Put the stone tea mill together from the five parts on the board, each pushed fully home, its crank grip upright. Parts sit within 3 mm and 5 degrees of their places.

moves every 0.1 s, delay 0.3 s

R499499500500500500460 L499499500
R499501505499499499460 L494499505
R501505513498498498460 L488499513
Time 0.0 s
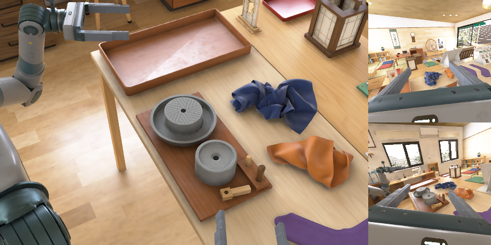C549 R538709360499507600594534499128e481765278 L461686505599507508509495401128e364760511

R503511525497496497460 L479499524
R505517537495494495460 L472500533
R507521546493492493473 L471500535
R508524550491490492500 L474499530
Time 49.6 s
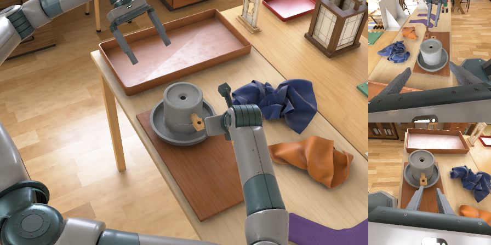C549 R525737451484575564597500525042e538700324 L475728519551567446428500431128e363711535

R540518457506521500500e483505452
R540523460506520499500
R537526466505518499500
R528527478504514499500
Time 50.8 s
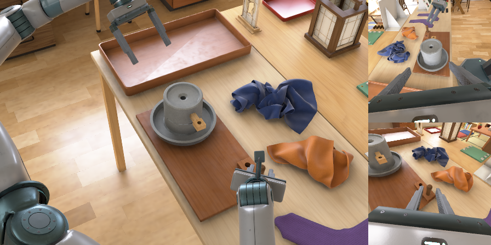C549 R556753423521564574596500472042e528706289 L475728519551567446428500431128e363711535

hold
hold
R498499500
R498499501
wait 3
R501504504
R502509508
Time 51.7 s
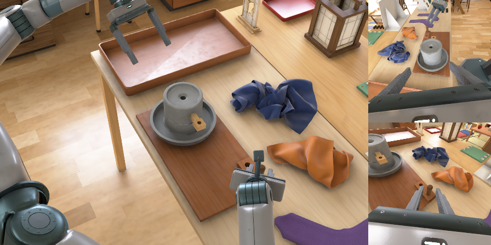C549 R556753424521564574596500472042e528706290 L475727519551567446428500431128e363711535

R503516513
R504520516
R504522516
R504520514
R502516511
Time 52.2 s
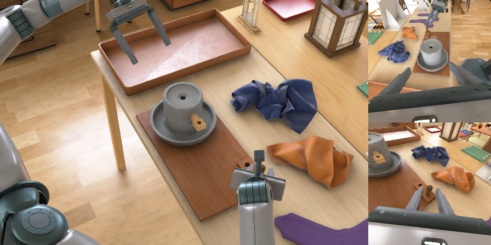C549 R557756426521564574596500472042e529708292 L475727519551567446428500431128e363711535

R501511508
R500506504
R500502501
hold
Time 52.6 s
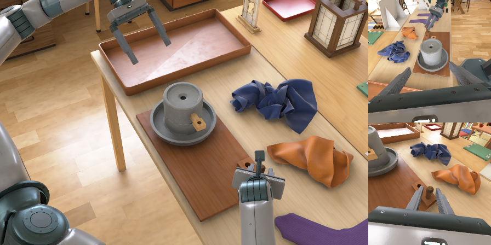C549 R558763431521564574596500472042e530712298 L475728519551567446428500431128e363711535

hold
R499499500500500500467
hold
hold
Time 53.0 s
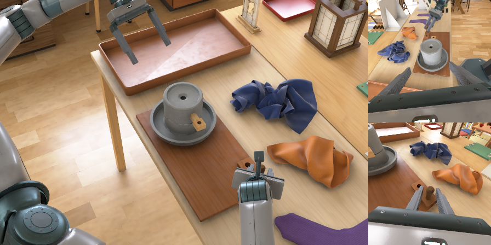C549 R559765433522564574596500472042e530713299 L475727519551567446428500431128e363711535

hold
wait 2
R499489499
R498478500e503489502
R494463503e505483503
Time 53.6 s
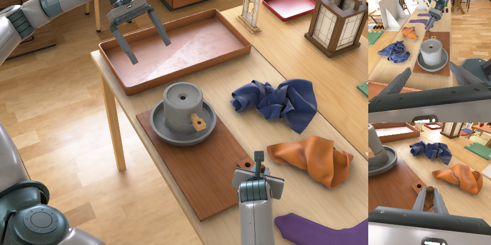C549 R559765433521564574596500472022e530713299 L475727519551567446428500431128e363711535

R488453508500498500500
R478450516499497500500
R468451524500495500500
R459456530500495500500
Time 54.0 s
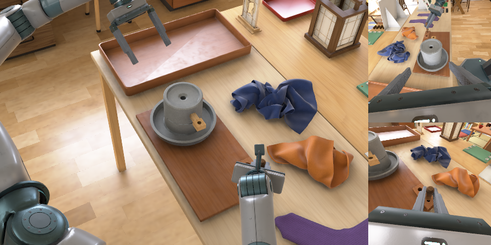C549 R558757433522564574596500472022e531710299 L475727519551567446428500431128e363711535

R456460533500495499500
R453465535500495500500e512488540
R451469536500494500500e511488543
R449474538500494500500
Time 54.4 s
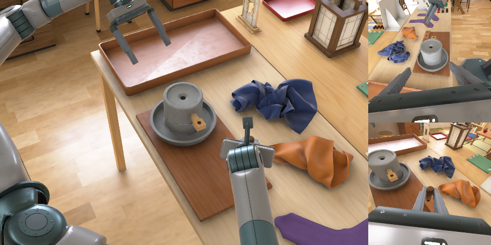C549 R546740442518564575597500477022e534705305 L475727519551567446428500431128e363711535

R448481538500494500500
R449489538500495500500
R453498534501496500500
R465508525501497500500
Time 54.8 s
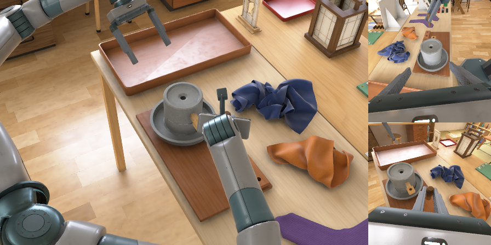C549 R532731453513564575598500483022e538701320 L475727519551567446428500431128e363711535

R479515514e498511521
R491513505
R496507501500499500500
hold
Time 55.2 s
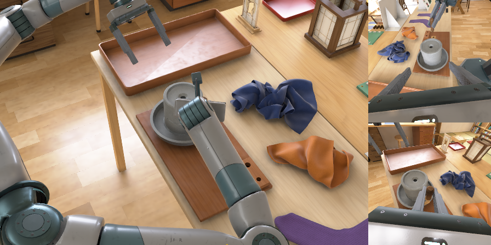C549 R514730467509564576599500488022e539703337 L475728519551567446428500431128e363711535

hold
R500499499
hold
hold
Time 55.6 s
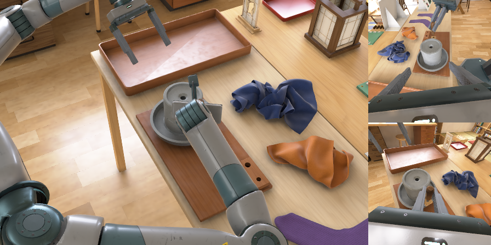C549 R513733468509564576599500489022e539705339 L475727519551567446428500431128e363711535

hold
hold
R500499498
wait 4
R499501499
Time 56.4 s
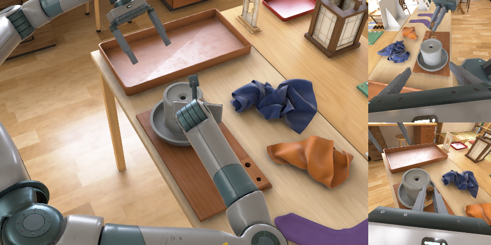C549 R513733467509564576599500489022e539705338 L475728519551567446428500431128e363711535

R499503499
R499504499
R499505499
R500505499
R500505499501500501500
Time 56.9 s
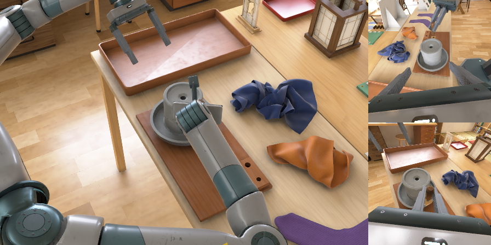C549 R513734467509564576599500489022e539705338 L475728519551567446428500431128e363711535

R500505499
R500504499
R500504499
R499504499
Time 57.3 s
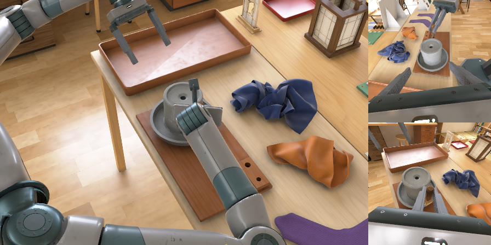C549 R513736467508564576599501489022e538707338 L475728519551567446428500431128e363711535

R499505499
R499505499
R499506499
R499506499
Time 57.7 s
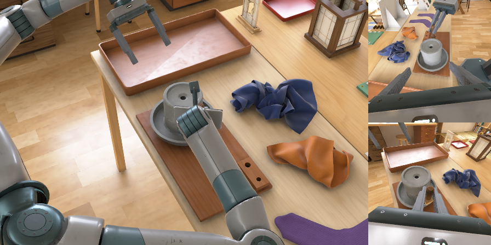C549 R513738467508564577599501489022e538708337 L475728519551567446428500431128e363711535

R499506499
R499505499
R499505499
R499506499
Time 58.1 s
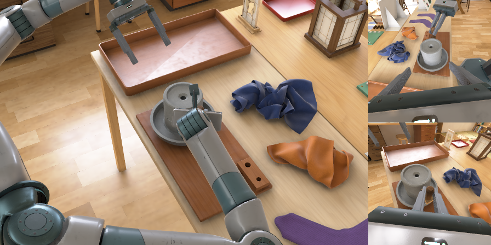C549 R513741467508564577599501489022e538710337 L475728519551567446428500431128e363711535

R499507499
R500499499
R500499499499500500500
hold
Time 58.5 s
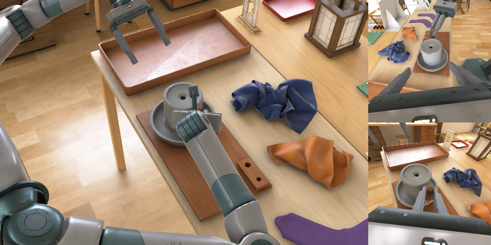C549 R513741467508563577599501489022e537711337 L475727519551567446428500431128e363711535

hold
hold
hold
R499500499500500500520
hold
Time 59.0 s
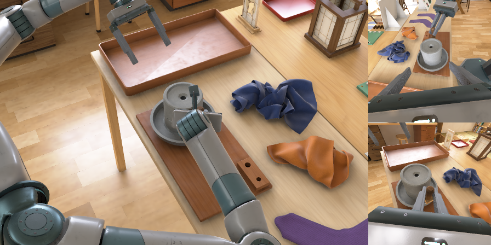C549 R513741467508564577599501489022e538711337 L475728519551567446428500431128e363711535

hold
hold
hold
hold
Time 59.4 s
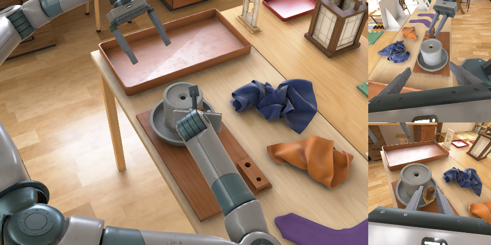C549 R513741467508564577599501489042e538711337 L475728519551567446428500431128e363711535

R499491494
R498483488
R497471480
R497464476
R497458475e503472484
R497458478e503470485
